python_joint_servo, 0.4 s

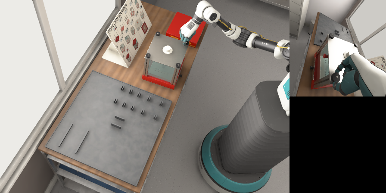R joints 40 47 93 69 -97 -26, 520 -419 235, 0 0 -100, 79 61 0, 10, tips 9 29 124, 17 63 125, 7 44 70, -10 41 62, -21 41 56. Torso joints 342. Base. Camera 940 753 1583, -10 -51 -86, -100 5 8
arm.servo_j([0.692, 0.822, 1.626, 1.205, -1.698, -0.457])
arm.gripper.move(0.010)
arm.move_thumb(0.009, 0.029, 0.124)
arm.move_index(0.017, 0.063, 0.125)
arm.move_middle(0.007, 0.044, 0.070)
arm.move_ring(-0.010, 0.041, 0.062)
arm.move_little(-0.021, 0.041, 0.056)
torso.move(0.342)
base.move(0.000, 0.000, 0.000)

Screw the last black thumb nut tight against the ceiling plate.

arm.servo_j([0.692, 0.823, 1.628, 1.203, -1.698, -0.455])
arm.gripper.move(0.018)
arm.move_thumb(0.010, 0.024, 0.124)
arm.move_index(0.019, 0.068, 0.125)
base.move(0.000, 0.000, -0.001)
